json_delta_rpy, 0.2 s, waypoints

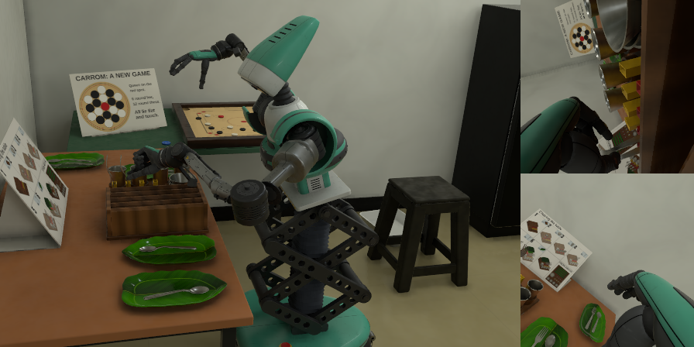R 366 -335 355, 46 8 -88, 87 15 47, 96, tips 15 -12 123, 21 106 124, 4 106 125, -13 107 122, -28 104 102. L 585 -4 124, 88 -8 -47, 8 100 -1, 8, tips 15 -30 125, 15 -63 126, 7 -43 74, -10 -40 66, -22 -40 59. Base. Camera 612 1767 816, -23 -90 -36, -97 23 4

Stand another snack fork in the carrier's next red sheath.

{"right": {"position": {"x": -0.2, "y": -0.1, "z": 0.1}, "thumb": {"thumb_x": -0.1, "thumb_y": 0.0, "thumb_z": 0.0}, "index": {"index_x": 0.1, "index_y": 0.0, "index_z": 0.0}}, "left": {"position": {"x": -16.2, "y": 1.6, "z": 22.2}, "thumb": {"thumb_x": -0.1, "thumb_y": -0.2, "thumb_z": 0.0}, "index": {"index_x": -0.4, "index_y": -0.6, "index_z": 0.1}, "middle": {"middle_x": -0.1, "middle_y": -0.1, "middle_z": 0.2}, "ring": {"ring_x": 0.0, "ring_y": 0.0, "ring_z": -0.1}, "little": {"little_x": 0.2, "little_y": 0.0, "little_z": -0.1}}, "base": {"forward": 0.0, "left": 0.1, "turn_left": 0.0}}
